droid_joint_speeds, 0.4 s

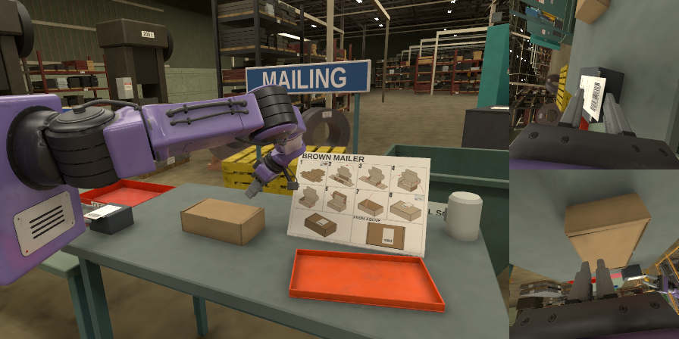R joints 105 60 49 67 -8 -69 -70, 596 -387 135, 24 60 -76, -93 37 0, 13. L joints 31 63 117 114 6 14 -36, 533 147 80, 71 -58 -40, -40 14 -91, 34. Torso joints 833. Base. Camera -354 -549 476, 95 15 -27, 14 -99 -4

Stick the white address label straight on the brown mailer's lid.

[0.01, 0.00, 0.00, 0.01, -0.01, 0.00, 0.00, 0.87, 0.00, 0.00, 0.00, 0.00, 0.00, 0.00, 0.00, 1.00, 0.000, 0.000, 0.000, 0.000]
